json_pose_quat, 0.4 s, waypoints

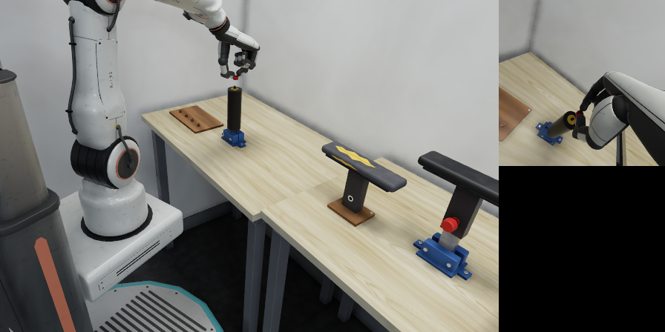R 645 66 984, 4 0 -100, 97 -25 4, 2, tips 25 50 155, 26 82 157, 9 64 89, -14 60 80, -31 60 72. Base. Camera -379 -671 1424, 71 46 -53, 57 -82 4
{"arm": {"position": [0.645, 0.066, 0.984], "rotation": [0.015, 0.790, 0.612, 0.016], "gripper": 0.002, "thumb": [0.025, 0.050, 0.155], "index": [0.026, 0.082, 0.157], "middle": [0.009, 0.064, 0.089], "ring": [-0.014, 0.060, 0.080], "little": [-0.031, 0.060, 0.072]}, "base": [0.000, 0.000, 0.000]}

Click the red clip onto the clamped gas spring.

{"arm": {"position": [0.645, 0.065, 0.981], "rotation": [0.017, 0.791, 0.612, 0.014], "gripper": 0.000, "thumb": [0.025, 0.060, 0.151], "index": [0.028, 0.073, 0.152], "ring": [-0.015, 0.061, 0.079], "little": [-0.030, 0.059, 0.072]}}
